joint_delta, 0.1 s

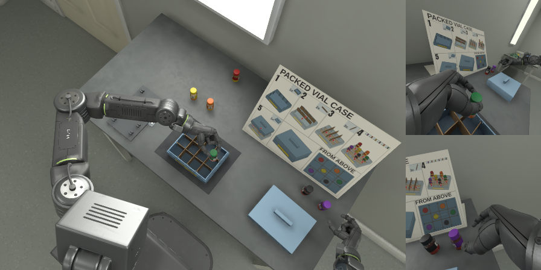R joints 101 89 -125 102 -80 8 -131, 525 -406 75, 39 67 -63, 87 -50 0, 23, tips 13 15 105, 12 64 105, 5 36 62, -9 34 56, -18 32 50. L joints 68 57 -79 115 109 -31 29, 443 40 124, -40 -72 -57, -88 48 0, 10, tips 13 -24 104, 13 -56 105, 5 -38 53, -8 -35 47, -19 -35 43. Torso joints 684. Base. Camera 170 -133 1093, 29 23 -93, 62 -78 0

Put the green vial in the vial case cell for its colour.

R499499499499502498498499t499500500i500500500m500501500r500500500l500500500 L485502490506502512480490t501486496i502512497m500500501r500500500l500500500 B500500500
